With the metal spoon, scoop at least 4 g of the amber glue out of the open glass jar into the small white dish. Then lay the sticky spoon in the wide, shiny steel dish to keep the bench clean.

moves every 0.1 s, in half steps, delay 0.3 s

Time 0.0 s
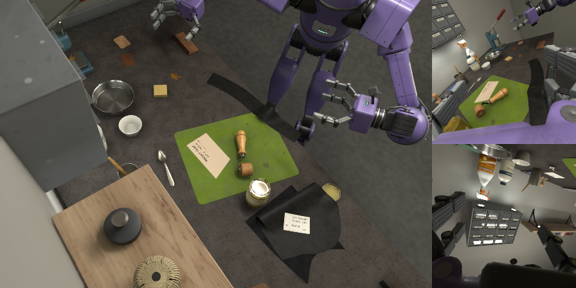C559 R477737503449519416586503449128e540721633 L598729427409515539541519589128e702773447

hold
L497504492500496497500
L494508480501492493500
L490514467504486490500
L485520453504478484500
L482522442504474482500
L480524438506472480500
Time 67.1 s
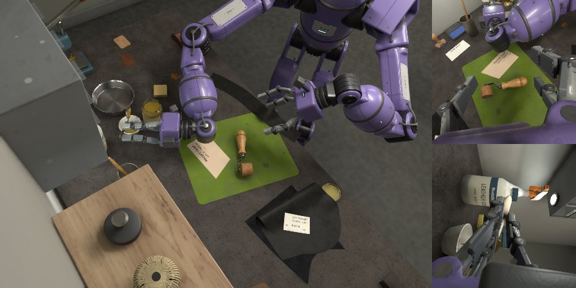C559 R450760414400503500497401512011e501739496 L558736416421561502502500600100e672751422

R500500500
hold
hold
R500500500499500501500
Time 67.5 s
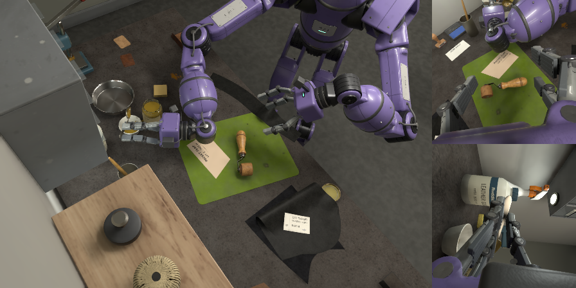C559 R450760414400502500498401512011e501739496 L558736417421561502502500600100e672751422

hold
hold
hold
hold
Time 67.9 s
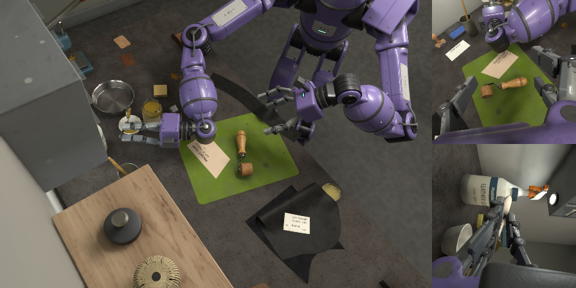C559 R450760414400502500498401512011e501739496 L558736416421561502502500600100e672751422

hold
hold
hold
hold
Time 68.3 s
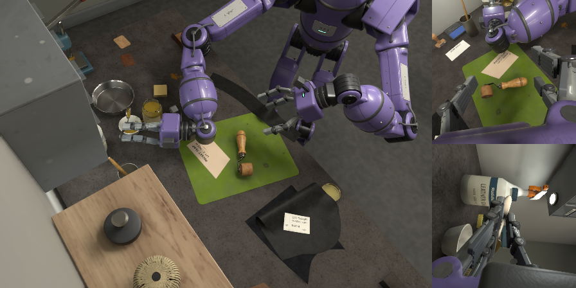C559 R450760414400501500499401512011e501740496 L558736416421561502502500600100e672751422

R500500500501500501500
hold
hold
R500500500499500501500
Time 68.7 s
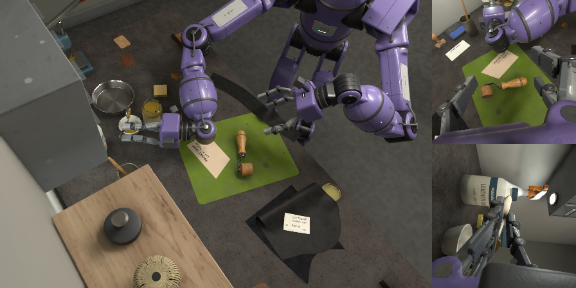C559 R450760414400501500499401512011e501740496 L558736416421561502502500600100e672751422

hold
hold
hold
hold
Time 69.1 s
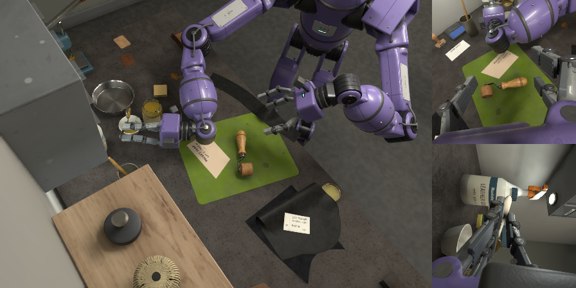C559 R450760414400500500500401512011e501740496 L558736416421561502502500600100e672751422

hold
hold
hold
hold
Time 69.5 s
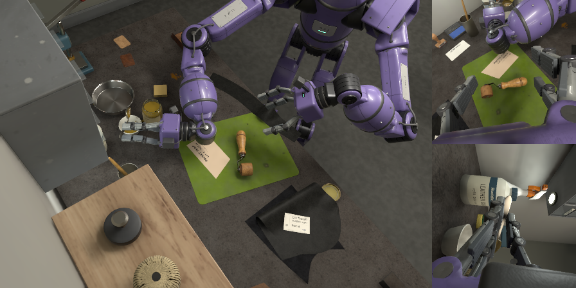C559 R450760414400500500500401512011e501740496 L558736416421561502502500600100e672751422

hold
R500500500501500501500
hold
hold
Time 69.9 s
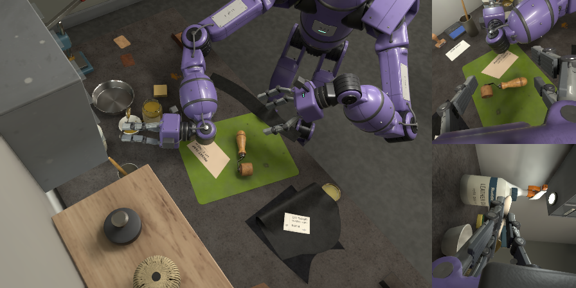C559 R450760414400500500500401512011e501740496 L558736416421561502502500600100e672751422

R500498500500500494500
R500498500501500487500
R499498501504498479500e487480507
R499498501504498473500
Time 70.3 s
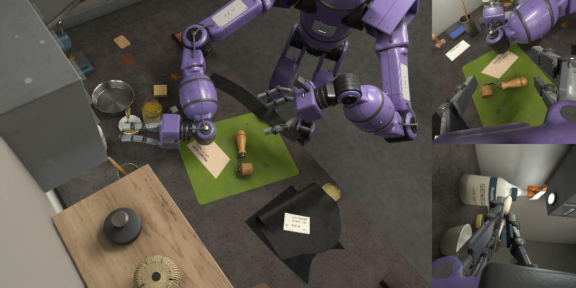C559 R450760414400500500500401512011e501740496 L558736416421561502502500600100e672751422

R497496500504498467500
R497498500507496465500
R497498500507496465500
R499496501506498466500
